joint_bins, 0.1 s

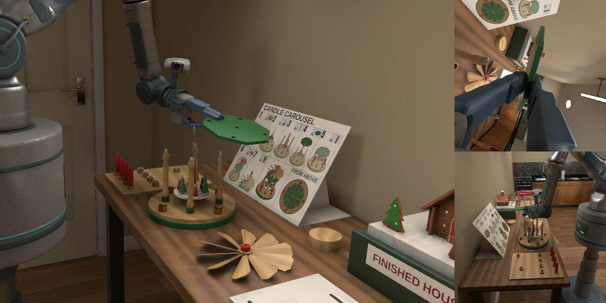R joints -9 49 116 -90 78 -103, 546 -160 256, 21 -95 -21, 2 -21 98, 7. Torso joints 375. Base. Camera -234 -1080 481, 64 72 -25, 75 -66 5

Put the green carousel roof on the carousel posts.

117 130 134 132 137 136 0 128 128 128 128
